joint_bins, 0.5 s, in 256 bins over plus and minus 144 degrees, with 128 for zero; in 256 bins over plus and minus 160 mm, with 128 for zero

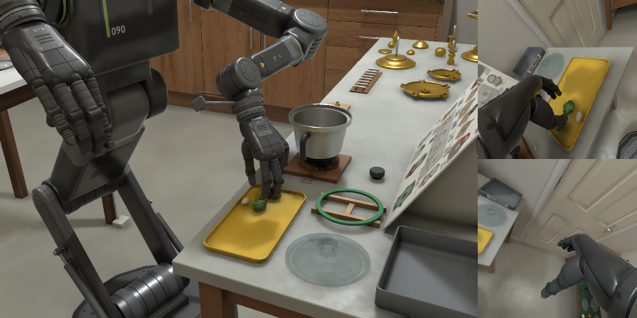R joints 51 76 -25 117 -107 86 -148, 424 -379 320, 0 0 -100, 100 0 0, 96, tips 15 -12 123, 21 106 124, 4 106 125, -13 107 122, -28 104 102. L joints 63 27 -90 111 27 -73 73, 421 3 60, 0 0 -100, -95 32 0, 43, tips 15 -18 124, 24 -76 125, 6 -76 126, -10 -40 66, -22 -40 59. Torso joints 339. Base. Camera 991 -700 584, -59 67 -46, 76 65 -3

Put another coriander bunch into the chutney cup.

128 128 128 128 128 128 128 255 128 128 128 128 128 128 128 128 128 128 128 128 128 128 128 125 127 127 125 124 131 128 115 128 128 128 128 128 128 128 128 128 128 128 128 128 128 128 128 128 128 128
